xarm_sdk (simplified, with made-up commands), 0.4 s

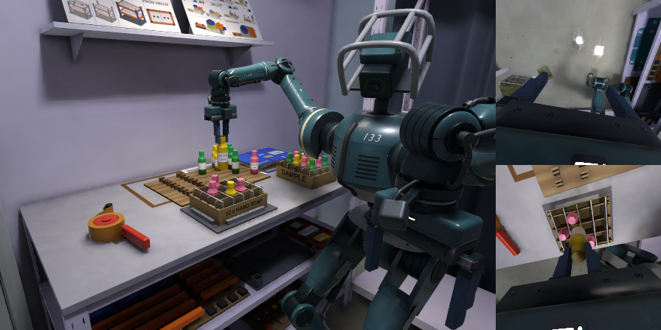R 365 -388 278, -1 -1 -100, -97 -25 1, 24. L 426 406 239, 0 0 -100, 0 -100 0, 110. Base. Camera 774 610 512, -44 -85 -29, -89 46 0
right.set_servo_cartesian([364.9, -387.8, 277.9, 179.2, -0.1, -75.3])
right.set_gripper_position(185)
left.set_servo_cartesian([426.1, 405.7, 239.1, -179.9, 0.0, 0.1])
left.set_gripper_position(850)
base.move(0.0, 0.0, 0.0)

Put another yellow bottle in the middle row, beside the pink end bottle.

right.set_servo_cartesian([372.6, -369.8, 222.6, 179.7, 0.2, -75.3])
right.set_gripper_position(155)
left.set_servo_cartesian([426.0, 405.9, 239.3, -180.0, 0.0, 0.1])
base.move(0.0, 0.1, 0.0)
